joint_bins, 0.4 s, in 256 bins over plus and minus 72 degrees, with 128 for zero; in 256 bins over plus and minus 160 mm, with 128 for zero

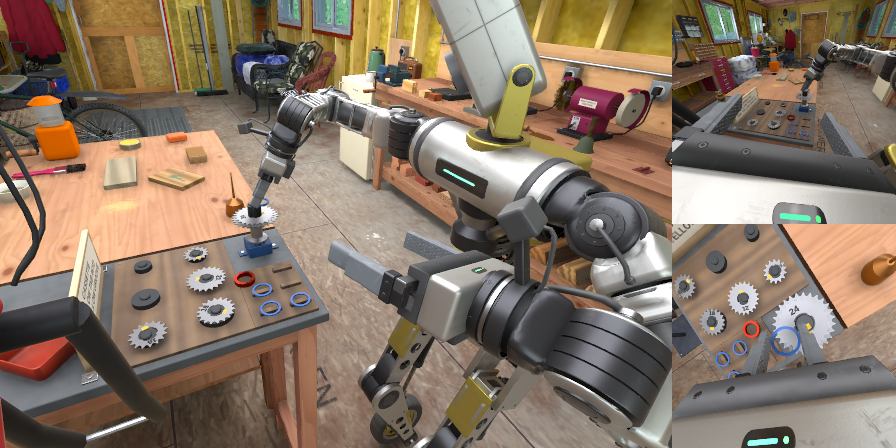R joints 89 83 -77 136 -107 92 74, 375 -335 162, 41 -17 -89, -39 -92 0, 39. L joints 24 54 4 124 -55 60 -51, 374 154 324, 23 -97 -7, -94 -20 -27, 110. Torso joints 413. Base. Camera 573 421 549, -41 -76 -51, -89 46 2

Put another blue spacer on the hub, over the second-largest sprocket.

126 136 128 123 127 122 118 82 128 128 128 128 128 128 128 255 128 128 128 128
